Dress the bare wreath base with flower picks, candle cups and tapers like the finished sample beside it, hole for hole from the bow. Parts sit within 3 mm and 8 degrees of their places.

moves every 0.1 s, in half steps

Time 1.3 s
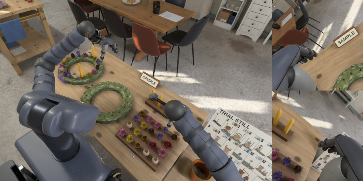C547 R553664355500600500565500576096t515488623i521606624m504606625r487607622l472604602e581640273 L468645449500600500434500424096t515512623i521394624m504394625r487393622l472396602e388644422

hold
B495500500
B482500500
B466500500
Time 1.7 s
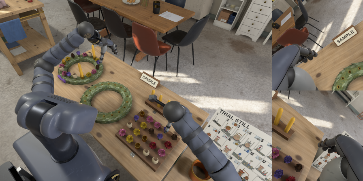C547 R551665353499600499565501576096t515488623i521606624m504606625r487607622l472604602e579640271 L466646447499600499434499424096t515512623i521394624m504394625r487393622l472396602e386644420

B456500500
B455500500
B462500500
B477500500
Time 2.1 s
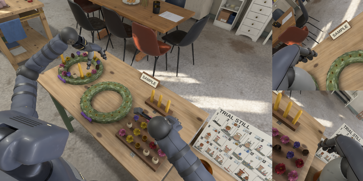C547 R538664338500600500565499576096t515488623i521606624m504606625r487607622l472604602e567640257 L453644432500600501434501424096t515512623i521394624m504394625r487393622l472396602e374644406

hold
hold
hold
hold
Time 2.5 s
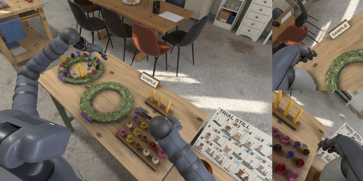C547 R538665339500600500565500576096t515488623i521606624m504606625r487607622l472604602e566640256 L454646433500600500434500424096t515512623i521394624m504394625r487393622l472396602e373644405

hold
hold
hold
hold
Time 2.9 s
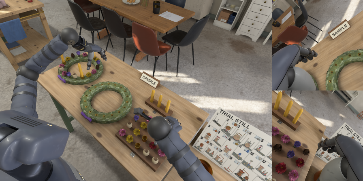C547 R538664338500600500565500576096t515488623i521606624m504606625r487607622l472604602e566640256 L453645432500600500434500424096t515512623i521394624m504394625r487393622l472396602e373644405

L500500500m500501500
Li498500500m500515500r500508501l500501501
Li496500500m500547485r500538496l502520507
Li495500500m501555465r502563471l505552498
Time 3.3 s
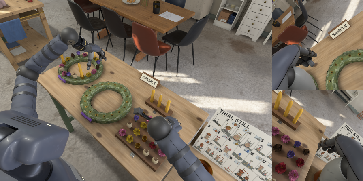C547 R538664338500600500565500576096t515488623i521606624m504606625r487607622l472604602e566640256 L453645432500600500434500424086t515512623i518395624m504428618r487420621l473408608e373644405

Lm502541453r502553450l507562471
Li498500500m502517465r502526452l505541452
Lr501504473
Lm501501495l500500483
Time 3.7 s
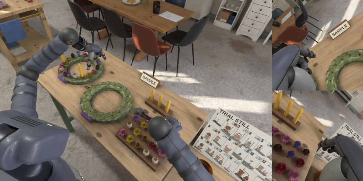C547 R538664338500600500565500576096t515488623i521606624m504606625r487607622l472604602e566640256 L453645432500600500434500424072t515512623i516395624m506456576r490460569l479462565e373644405

hold
L496498504t500492501i500508501m500500499r500500499l500499498
L489496511t500488501i500511501
L474492523502498502500t500487501i500513501
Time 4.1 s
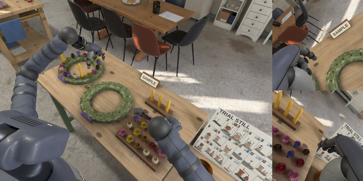C547 R538664338500600500565500576096t515488623i521606624m504606625r487607622l472604602e566640256 L452645434500600500435500424058t515503624i516404625m506456574r490460566l478461560e372644405

L458486537503496506500t500487500i500513500
L444482553503494508500t500487500i500514500l501500500
L431478566505494509500t500487500i500513500
L424476573507492511500t500496500i500503500
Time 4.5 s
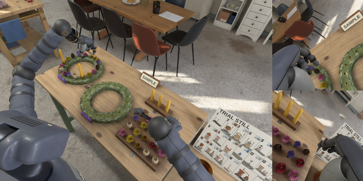C547 R538664338500600500565500576096t515488623i521606624m504606625r487607622l472604602e566640256 L441641444495600502437499422037t515489624i515419625m506456574r490460566l479461560e369643403

L422476573508490513500t500487499i500512499m500500498r500500498l500500498
L424476573508490515500t500497500i500503500m500501500r500500499l500500499
L424476573510490515500t500497500
L426476573510490515500m500500501r500500501l500500501e500476498
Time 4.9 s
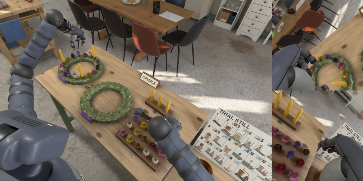C547 R538664338500600500565500576096t515488623i521606624m504606625r487607622l472604602e566640256 L424636460485599507443497418027t515482624i515425625m506457574r490460565l479461559e369640403

L424476573508490515500
L427476569507492511500
L438480561505494509500
L453484548505496508500
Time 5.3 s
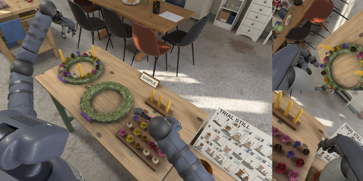C547 R538664338500600500565500576096t515488623i521606624m504606625r487607622l472604602e566640256 L406631476475596509449495414027t515483624i515424625m506456574r490460566l478461560e371635403

L471490529
L484494516502498502500
hold
hold
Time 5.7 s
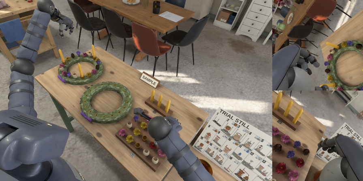C547 R538664338500600500565500576096t515488623i521606624m504606625r487607622l472604602e566640256 L403630479474596510450495414027t515483624i515424625m506456574r490460566l478461560e372634403

hold
hold
R505500493 L507504493
R515500486 L517512486500502500500
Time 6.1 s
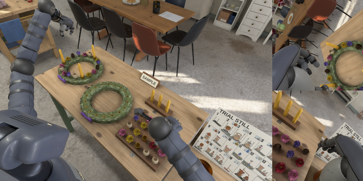C547 R538664338500600500565500576096t515488623i521606624m504606625r487607622l472604602e566640255 L404630478474596510450496413027t515483624i515424625m506456574r490460566l478461560e372634403

R529500473 L531522474500506500500
R544500461 L546532461498508498500
R558500447 L563542449498510498500
R569500438 L572550442498512496500
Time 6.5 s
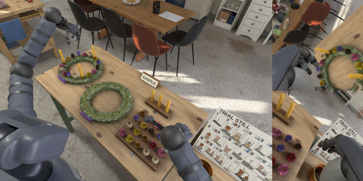C547 R549665329500600500565500576096t515488623i521606624m504606625r487607622l472604602e566642243 L415638470475596511444495417027t515483624i515424625m506456574r490460566l478461560e369639403

R575500433 L576554439496514496500e488524497
R577498433 L576552439496516496500e490518497
R575500433 L576552441494518497500
R571498436 L576552441493520495500
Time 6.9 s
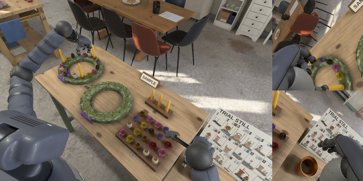C547 R565664315500600500565500576096t515488623i521606624m504606625r487607622l472604602e561645223 L432650457479597511435494425027t515483624i515424625m506456574r490460566l478461560e367644402

R562500445 L578552439493520495500
R551500456 L578550439495520494500
R535500470 L578550441495520494500
R522500481 L578548443493522495500
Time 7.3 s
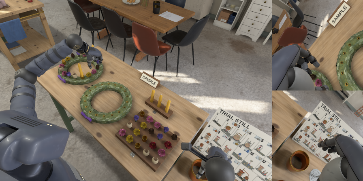C547 R575664306500600500565500576096t515488623i521606624m504606625r487607622l472604602e556646213 L449661444484598511424494435027t515483624i515424625m506456574r490460566l478461560e369648404

L578548441494522497500e525514509
R504500498 L578548441494522497500e533512510
L580544441495522494500e535514510
L582542440495524494500e544522511
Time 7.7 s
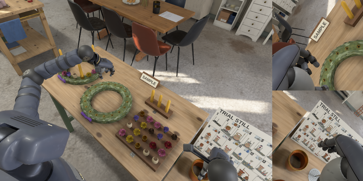C547 R576664306500600500565500576096t515488623i521606624m504606625r487607622l472604602e556646212 L464669433487599509415494447027t515483624i515424625m506456574r490460566l478461560e376652406

Re500496498 L582542440493522495500e547522511
L582542440493522495500
L584540440495522494500
L584538440495522494500
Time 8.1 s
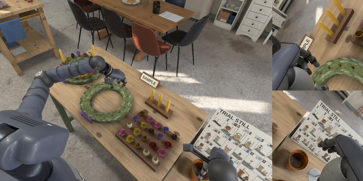C547 R575664306500600500565500576096t515488623i521606624m504606625r487607622l472604602e556646212 L484679419493600507407496464027t515483624i515424625m506456574r490460566l478461560e388656408

L586536442496520496500
L586534442496520496500
L586534442495520494500
L586532442495518494500e572518492
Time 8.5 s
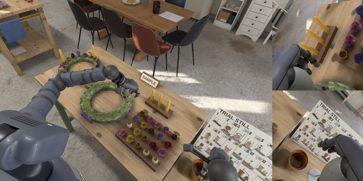C547 R576665306500600500566500576096t515488623i521606624m504606625r487607622l472604602e556646212 L501686408496600504403497477027t515483624i515424625m506456574r490460566l478461560e403661408

L586532442496518496500e573512490
L586532442496516496500
L584536444496514496500
L579536447498512496500
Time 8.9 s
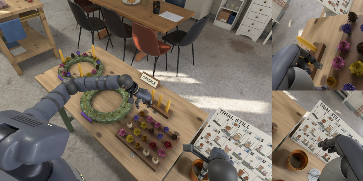C547 R576664306500600500566500576096t515488623i521606624m504606625r487607622l472604602e556646212 L519693396498600501401498489028t515483624i515424625m506456574r490460566l478461560e419665405

L562536459498510496500
L543532471500506498500
L524528483500504498500
L511522491
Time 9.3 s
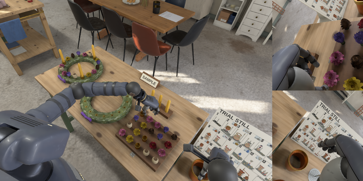C547 R576664306500600500565500576096t515488623i521606624m504606625r487607622l472604602e556646212 L530700389499600500400499494028t515483624i515424625m506456574r490460566l478461560e429669401

L502512498
hold
hold
L500500500
L500502500
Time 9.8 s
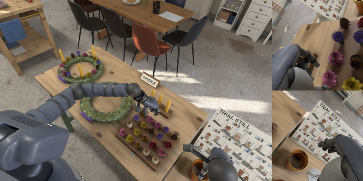C547 R576664306500600500565500576096t515488623i521606624m504606625r487607622l472604602e556646212 L530702388500600500400500495028t515483624i515424625m506456574r490460566l478461560e429669401

L500510500
L498522498
L498536498
L500544498t500497500i500503500
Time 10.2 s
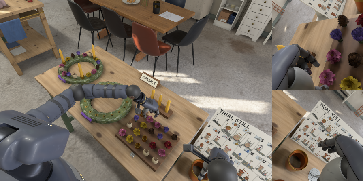C547 R576664306500600500565500576096t515488623i521606624m504606625r487607622l472604602e556646212 L530706388500600500400500495028t515483624i515424625m506456574r490460566l478461560e428672400

L500540500t500492499i500507499m500500499r500500499l501500499
L500528500t500498500i500502500m499500500r501500500l501500500
L500514500t500491499i500508499m500500499r500500499l500500499
Lt500502501i500498501m500500501r500500501l500500501
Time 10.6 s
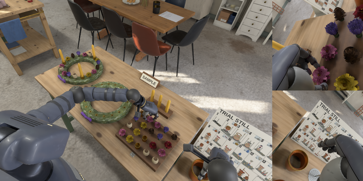C547 R576664306500600500565500576096t515488623i521606624m504606625r487607622l472604602e556646212 L530712388500600500400500495020t515477624i516429625m506456574r491460566l479461559e427675399

hold
Lt500504500m500500501
Lt500495500i500504500
Li500506500
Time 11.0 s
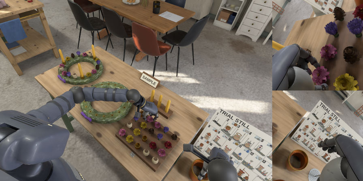C547 R576664306500600500565500576096t515488623i521606624m504606625r487607622l472604602e556646212 L530713388500600500400500495022t515479625i516427626m506457575r490460567l479461560e427675399

Li500506500
Lt500498499i500503499r500500499l500500499
Lt500494498i500507498m500500498r500500498l500500498
Lt501491498i501509498m500500497r500500497l501500497
L498498500m500500497r500500497
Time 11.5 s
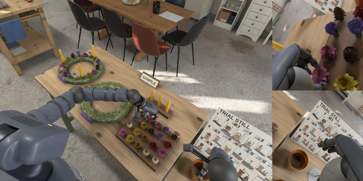C547 R576664306500600500565500576096t515488623i521606624m504606625r487607622l472604602e556646212 L530713388500600500400500495017t515476624i515431625m506456572r490460564l479461558e427675399

L498488500t501491498m500500497r500500497l501500497
L500476500m500500497r500500497
L500460500m500500497r500500497l500500498e503474508
L498444500m500500497r500500497l500500498
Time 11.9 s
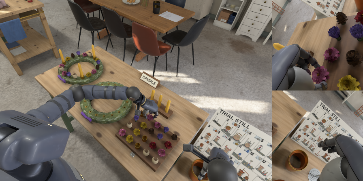C547 R576665306500600500565500576096t515488623i521606624m504606625r487607622l472604602e556646212 L530708388500600500400500495017t515475624i516430626m506456569r490460561l479461555e428672400

L482426504500502500500
L462418506500504500500m500500497r500499497l500499498
L433432512500506500500
L407458514498508500500m500500497l500499498
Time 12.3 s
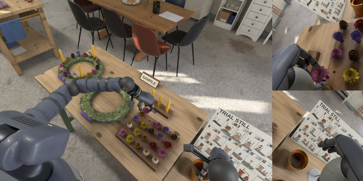C547 R576665305500600500565500576096t515488623i521606624m504606625r487607622l472604602e556646212 L520692389500600501400500498017t515475624i516430626m506456565r491459558l479460553e422666404

L393480518498508500500r499499499
L389492518500508500500
L389500516500510502500m500499499r499499499l500499499e390494510
L389502516498510502500
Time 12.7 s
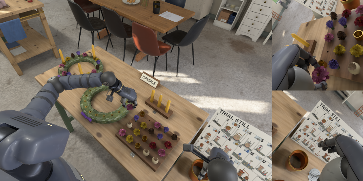C547 R576664306500600500565500576096t515488623i521606624m504606625r487607622l472604602e556646212 L496690393500600501400500504017t515475624i516430626m506456563r490458557l478459551e400665407

L389502516498510502500
L389502516500510500500m500499499r500498499
L389500516500510500500
L389502518498510502500
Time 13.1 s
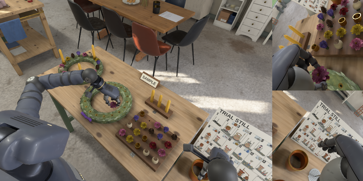C547 R576664306500600500565500576096t515488623i521606624m504606625r487607622l472604602e556646212 L473690396501600501401501512018t515475624i516430626m506455562r490457556l478458551e375663404

L389502518498510502500
L391502516498510500500
L391508516500508500500
L395518516500506502500
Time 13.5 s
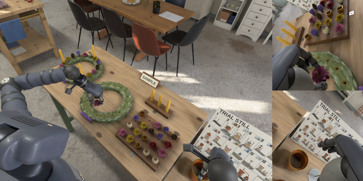C547 R576664306500600500565500576096t515488623i521606624m504606625r487607622l472604602e556646212 L452691399501600500402501517018t515475624i516430626m506455562r490457556l478458551e352656394

L415532514500506502500
L439542509
L466542506498502500500
L486530504498502500500
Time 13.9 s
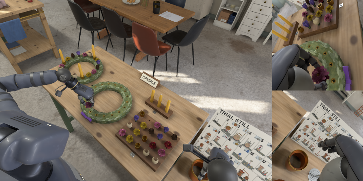C547 R575664305500600500565500576096t515488623i521606624m504606625r487607622l472604602e556646212 L438699401500600500402500520018t515475624i516430626m506455562r490457556l478458551e340649385

L496516502
hold
hold
hold
L500510500
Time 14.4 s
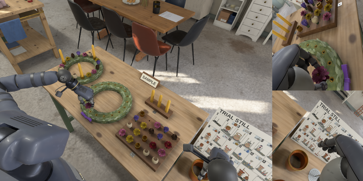C547 R576664306500600500565500576096t515488623i521606624m504606625r487607622l472604602e556646212 L438700402500600500402500521018t515475624i516430626m506455562r490457556l478458551e340649384

L500520500
L500528498
L500530498
L500528500
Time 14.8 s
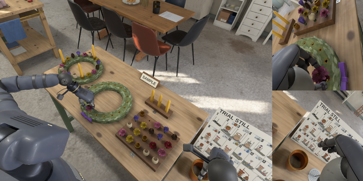C547 R576664306500600500565500576096t515488623i521606624m504606625r487607622l472604602e556646212 L438706401500600500402500521018t515475624i516430626m506455562r490457556l478458551e340650385

L500528500
L500524500
L500520500
L500512500
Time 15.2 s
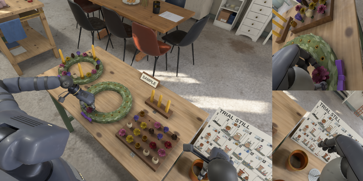C547 R576664306500600500565500576096t515488623i521606624m504606625r487607622l472604602e556646212 L438711401500600500402500521018t515475624i516430626m506455562r490457556l478458551e341651385

L500504500502500500500
hold
hold
Lt500494499i500507498
L500496500t500498500i500502500
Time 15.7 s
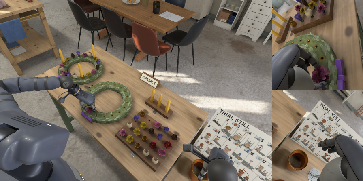C547 R576664306500600500565500576096t515488623i521606624m504606625r487607622l472604602e556646212 L438711401500600500402500521018t515475624i515430626m506455562r490457556l478458551e341651385

L500488500t500501500i500499500
L500476500t500502500i500498500
L506458497t500503500i500497500
L517444492t500504500i500496500
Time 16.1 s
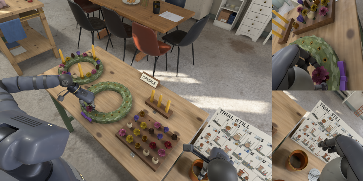C547 R576664306500600500565500576096t515488623i521606624m504606625r487607622l472604602e556646212 L438708401500600500402500521021t515477624i515429626m506455562r490457556l478458551e341650385

L548446481t500504500i500495500m500501505r500502504l500502504
L575458469i500497500m500502507r500501503l500501503e560540548
L592476461m500501508r500502507l501502506e577546556
L598490461m500500506r500501504l501501504e593546556
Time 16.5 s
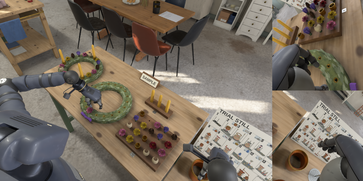C547 R575664306500600500565500576096t515488623i521606624m504606625r487607622l472604602e556646212 L452697396500600500402500521026t515481624i515424626m506456569r490458560l478460555e351657393

L600498459m500500505r500500504l500500503
L598500457r500500502l500500502
L598500457r500500502
L598500459
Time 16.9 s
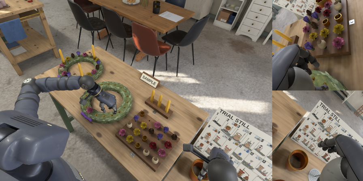C547 R575664306500600500566500576096t515488623i521606624m504606625r487607622l472604602e556646212 L473697387500600500402500521027t515482624i515424626m506456574r490459564l478461558e374666403

L598502459r500501501l501500501
L596508459r500501501
L588522462
L573536470r500500501e576520495
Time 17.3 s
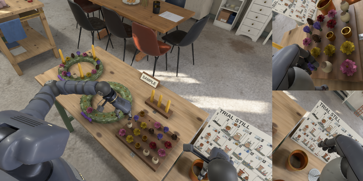C547 R576664306500600500566500576096t515488623i521606624m504606625r487607622l472604602e556646212 L494699379499600500402499521027t515482624i515424626m506456574r490460565l479461559e397671406

L542546481e538520494
L515548494i500501500e507520493
L500540500t500495499i500506499m500500499r500500499
L498526500t500498500i500503500m500500501r500501500
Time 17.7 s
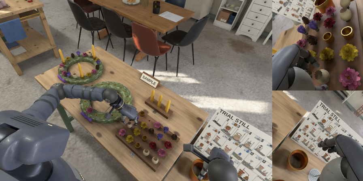C547 R576664306500600500565500576096t515488623i521606624m504606625r487607622l472604602e556646212 L500708376500600500402500521025t515481624i515426625m506456574r490460566l479461559e401675405

L498514500t500496500i500504500m500500499r500500499
Lt500501500i500499500m500500501r500500501
hold
Lt500501500i500499500
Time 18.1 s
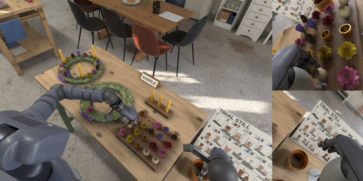C547 R576664306500600500565500576096t515488623i521606624m504606625r487607622l472604602e556646212 L500710376500600500402500521023t515479624i515427625m506457574r490460566l479461559e401676404

Lt500497500i500504500
hold
Lt500496500i500505500
Lt500497500i500505500
Lt500497500
